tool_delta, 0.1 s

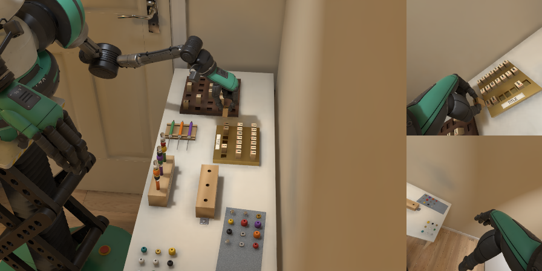R -256 557 591, -1 100 0, 95 1 -31, 96, tips 15 -12 123, 21 106 124, 4 106 125, -13 107 122, -28 104 102. L 67 935 1189, 1 100 0, -100 1 9, 3, tips 15 -34 124, 16 -60 125, 7 -45 63, -10 -42 56, -22 -42 51. Base. Camera 1036, 0 66 75, 100 0 0

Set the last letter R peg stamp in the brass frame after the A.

R500500500t500500500 L542496509500501500497t501487496i502513496m500500500r500500500l501501500 B500500500
